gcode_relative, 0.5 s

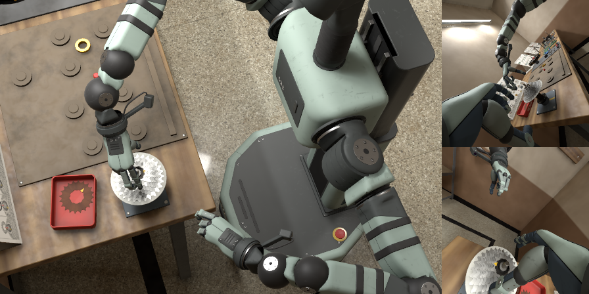R 499 46 1026, -24 7 -97, 28 96 0, 81, tips 13 -9 104, 19 86 105, 5 83 106, -8 34 55. L 388 232 1030, 27 -39 -88, -50 72 -48, 38, tips 13 -5 96, 13 -75 97, 5 -36 62, -8 -34 56. Base. Camera 506 592 2453, -13 -35 -93, -95 31 1

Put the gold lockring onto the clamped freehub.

T1 G91 G1 X1.8 Y-14.7 Z-0.7 A0.0 B0.0 C0.0 S77.1
T1 M100 (thumb) -0.4 4.1 1.3
T1 M100 (index) 0.6 -4.7 0.6
T1 M100 (middle) 0.0 -5.5 0.3
T2 G91 G1 X0.0 Y0.3 Z-0.1 A0.0 B0.0 C0.0 S37.8
